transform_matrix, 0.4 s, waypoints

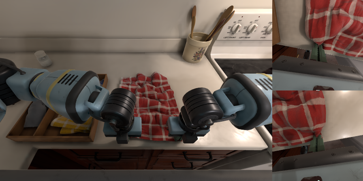R 316 -157 928, 0 0 -100, 0 -100 0, 2. L 314 40 928, 0 0 -100, 0 -100 0, 3. Base. Head 0 49. Camera 158 0 1374, 66 0 -75, 0 -100 0
right matrix: 1.000 0.003 0.000 0.316 0.003 -1.000 -0.004 -0.157 0.000 0.004 -1.000 0.928; gripper: 0.002
left matrix: 1.000 -0.002 -0.001 0.314 -0.002 -1.000 0.003 0.040 -0.001 -0.003 -1.000 0.928; gripper: 0.003
base: 0.000 0.000 0.000
head: 0.000 0.849

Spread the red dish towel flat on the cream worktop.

right matrix: 1.000 0.002 0.000 0.316 0.002 -1.000 -0.004 -0.161 0.000 0.004 -1.000 0.927; gripper: 0.017
left matrix: 1.000 -0.002 0.000 0.315 -0.002 -1.000 0.001 0.044 0.000 -0.001 -1.000 0.927; gripper: 0.012
